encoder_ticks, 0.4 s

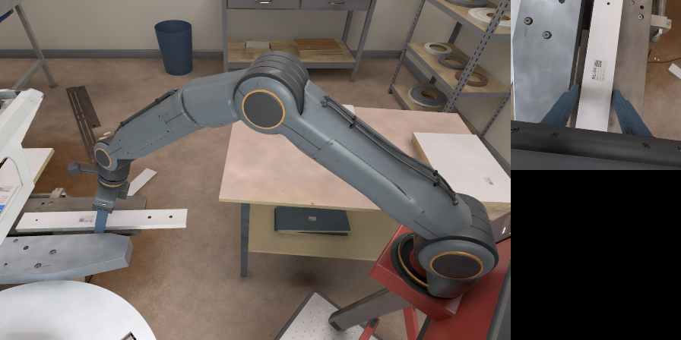R joints -23 53 75 15 32 147, 755 348 196, 27 27 -92, 69 -72 0, 66. Torso joints 716. Camera 87 505 939, 45 -56 -69, -76 -65 4
1790,2653,2902,2224,2409,3720,66,716

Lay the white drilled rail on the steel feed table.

1790,2645,2903,2218,2417,3726,66,716
